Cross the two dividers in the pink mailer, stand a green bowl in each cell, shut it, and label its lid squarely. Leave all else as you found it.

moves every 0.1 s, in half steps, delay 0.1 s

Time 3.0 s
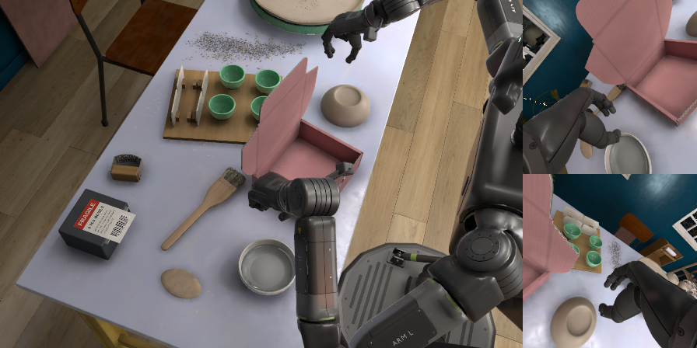C557 R554726492501600500414501551028t515524624i524565625m506567626r490540566l478539560e642689520 L513736382500600500558500419028t515476624i524435625m506433626r490460566l479461559e536725293

R497490523500504502500t500503500i500498500m500496500 L514472480500536500500t500497500i500502500m500504500
R499494506500502502500t500504500 L512474481500536500500t500496500
R502498500t500503499i500497499m500496499r500500499l501500499 L512476482500534500500t500497499i500503499m500504499
Rt501511497i499494499m500494498r500500497l501500497 L512476482500532498500t501489497i499506499m500506498r500500498l500500498
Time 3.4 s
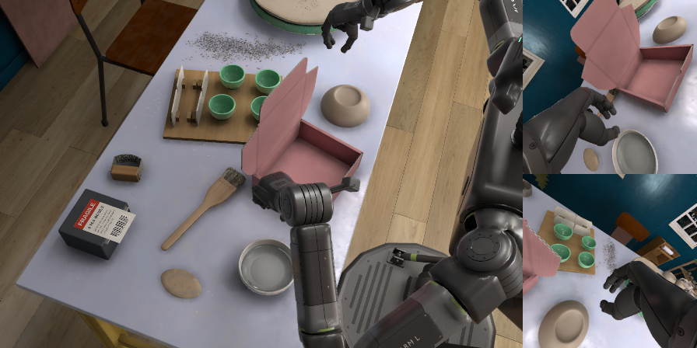C557 R553725495500600500415500553019t515529624i524563625m506563625r490540566l478539560e643689520 L516730378499600500535500406019t515471624i524437625m506437625r490460566l479461559e537722290

Rt500502500i500499500m500499500r500500499l500500499 L510480485500526498500t500498500i500501500m500501500r501500500l500501500
Rt500499501i500502501m500502501r500500501 L507486489500518500500t500501501i500498501m501498501r500500501l500500501
Rl500500501 L506492495500510500500
hold
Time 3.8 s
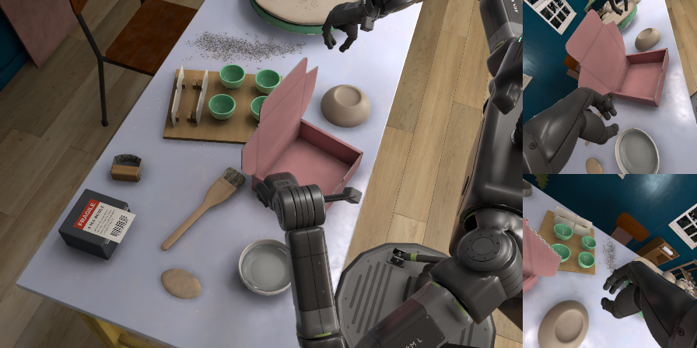C557 R553725495500600500415500553016t515531624i523563626m506563625r490540566l478539559e643689520 L517728376500600500521500402016t515469624i524437626m506437625r490460566l478461560e537721289

Rt500499500 Lt500501500m500499500
hold
L502498498
hold
R502496498
R504494498 L502496498
hold
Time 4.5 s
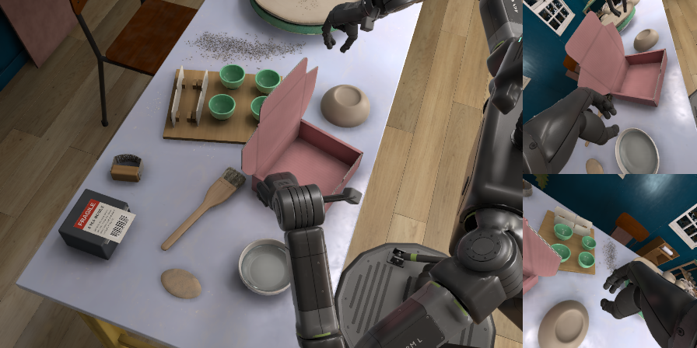C557 R553725495500600500415500553018t515531624i523563626m506563626r490540566l478539559e643689520 L517728376500600500521500402018t515469624i524437626m507437625r490460566l478461560e537721289

hold
R502498498 L504498498
hold
B500499501
B501494510
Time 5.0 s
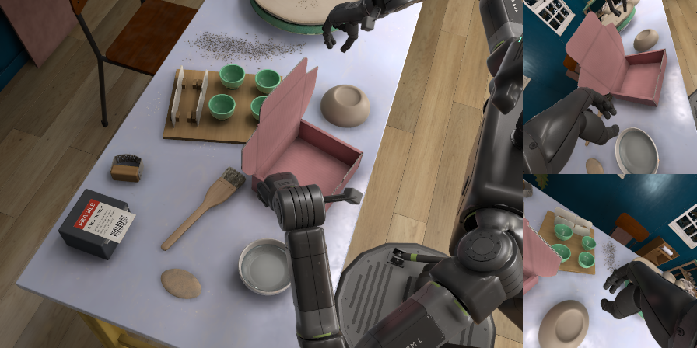C557 R553725495500600500415500553018t515531624i523563626m506563626r490540566l478539559e643689520 L517727375500600500521500402018t515469624i524437626m507437625r490460566l478461560e537721289

B504485525
B507475542
B510467555
B511462564
